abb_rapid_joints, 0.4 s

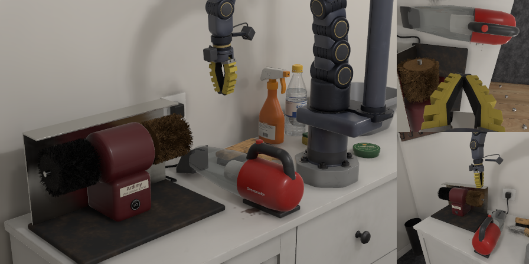R joints 11 4 -1 28 2 21 -12, 310 -57 286, -7 0 -100, -1 100 0, 0. Camera 1267 930 647, -63 -71 -32, -74 67 -1
MoveAbsJ [10.8,3.6,-1.5,27.7,2.3,20.9,-11.9], vmax, fine, tool0;
g_MoveTo 0.0;

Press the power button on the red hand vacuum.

MoveAbsJ [4.1,3.9,-2.0,33.1,5.7,14.4,-8.3], vmax, fine, tool0;
